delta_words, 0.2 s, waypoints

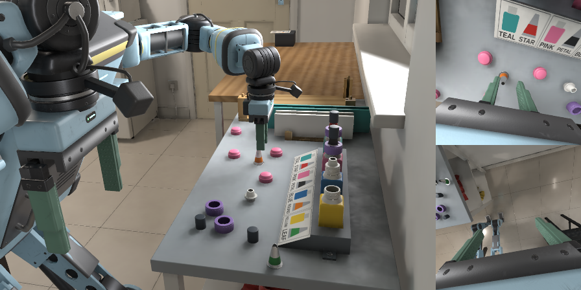R -155 245 398, 0 100 0, -23 0 -97, 110. L 90 449 1011, 0 100 -1, -24 -1 -97, 36. Base. Camera 515, -2 41 91, 100 5 0

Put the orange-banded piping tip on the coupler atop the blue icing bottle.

R left 1 away 1 L left 8 down 6 away 12 tipaway 0 B499500500
